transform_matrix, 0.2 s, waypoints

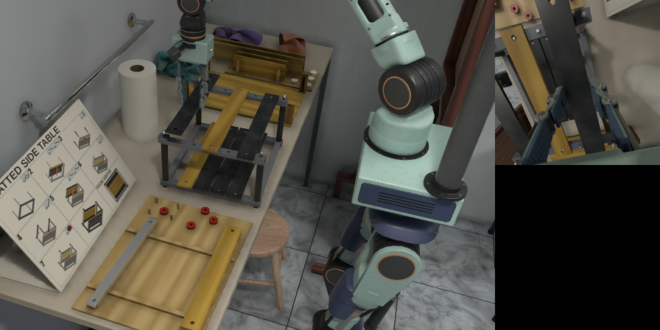R 569 -115 237, 0 1 -100, 100 0 0, 43. Camera 135 1094 1049, 17 -76 -63, -96 -27 7
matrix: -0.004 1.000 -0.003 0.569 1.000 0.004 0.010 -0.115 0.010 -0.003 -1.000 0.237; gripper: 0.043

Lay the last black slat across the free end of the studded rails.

matrix: -0.013 1.000 0.004 0.574 1.000 0.013 -0.002 -0.130 -0.002 0.004 -1.000 0.216; gripper: 0.036
